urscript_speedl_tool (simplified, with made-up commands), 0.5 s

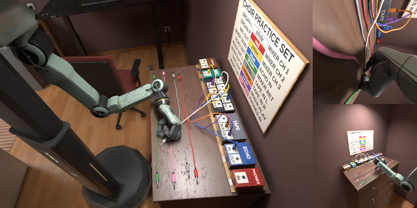R -58 790 443, -45 56 -70, 83 -3 -56, 5, tips 22 39 129, 24 74 130, 8 53 90, -13 49 80. Base. Camera 797, -9 76 65, 99 12 0

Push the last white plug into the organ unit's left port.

speedl(in_tool([0.000, 0.000, 0.000, 0.00, 0.00, 0.00]), a=5)
rq_move(255)
set_thumb([0.002, 0.017, -0.008])
set_index([0.004, -0.019, -0.007])
set_middle([0.000, 0.000, -0.005])
set_ring([0.000, -0.001, -0.004])
set_base([0.000, 0.000, 0.000])
